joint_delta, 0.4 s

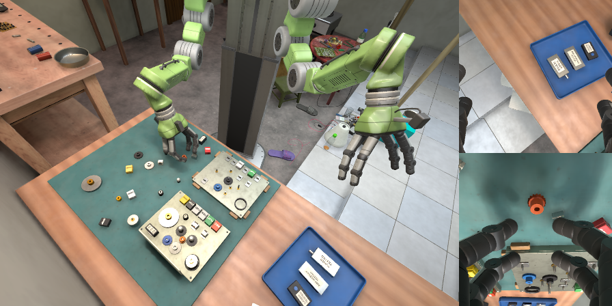R joints -8 -21 67 64 65 -122 -107, 496 -41 900, 13 41 -90, -95 30 0, 32, tips 18 -24 147, 18 24 147, -18 24 146, -18 -24 147. L joints 31 -17 83 74 41 -124 135, 509 469 1120, 53 36 -77, 56 -83 0, 126, tips 18 74 147, 18 -74 147, -18 -74 147, -18 74 147. Torso joints 716. Base. Camera 886 219 1518, -58 -16 -80, -35 93 8

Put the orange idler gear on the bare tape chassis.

R495494496508480516515499t500500500i500500500m500499500r500500500 B500500500
